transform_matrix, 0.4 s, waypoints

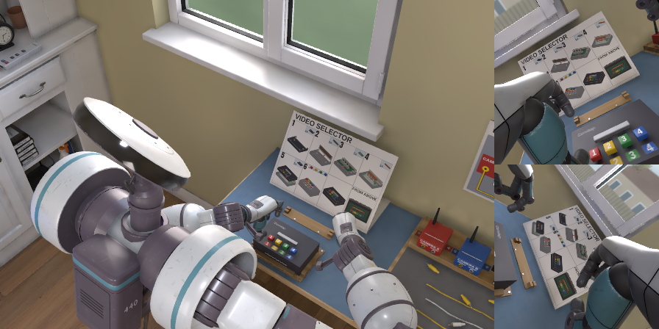R 598 -249 196, 47 -1 -88, 67 65 35, 10, tips 24 37 133, 26 80 136, 9 54 93. L 537 1 134, 28 -7 -96, -96 -4 -28, 38, tips 22 -17 141, 23 -98 144, 9 -54 93. Base. Camera -398 -633 1549, 56 43 -71, 60 -80 -1
right matrix: -0.569 0.672 0.473 0.598 0.758 0.652 -0.015 -0.249 -0.318 0.350 -0.881 0.196; gripper: 0.010; thumb: 0.024 0.037 0.133; index: 0.026 0.080 0.136; middle: 0.009 0.054 0.093
left matrix: 0.015 -0.961 0.278 0.537 -0.997 -0.036 -0.070 0.001 0.078 -0.276 -0.958 0.134; gripper: 0.038; thumb: 0.022 -0.017 0.141; index: 0.023 -0.098 0.144; middle: 0.009 -0.054 0.093
base: 0.000 0.000 0.000

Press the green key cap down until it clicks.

right matrix: -0.576 0.667 0.472 0.598 0.753 0.658 -0.012 -0.249 -0.319 0.349 -0.881 0.195; index: 0.026 0.080 0.135
left matrix: 0.004 -0.909 0.417 0.521 -0.991 -0.061 -0.123 0.062 0.137 -0.412 -0.901 0.170; gripper: 0.037; thumb: 0.022 -0.018 0.143; index: 0.022 -0.098 0.144; middle: 0.009 -0.055 0.092
base: 0.000 -0.001 0.000
